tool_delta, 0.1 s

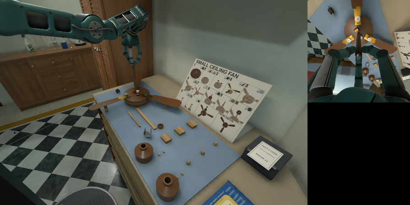R -124 291 811, 0 100 0, 86 0 -51, 17, tips 0 -16 153, 14 8 153, -15 9 153. Base. Camera 566, -1 58 81, 100 2 0

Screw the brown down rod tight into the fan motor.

R500500501500500516483t500518490i478487485m522487485 B500500500
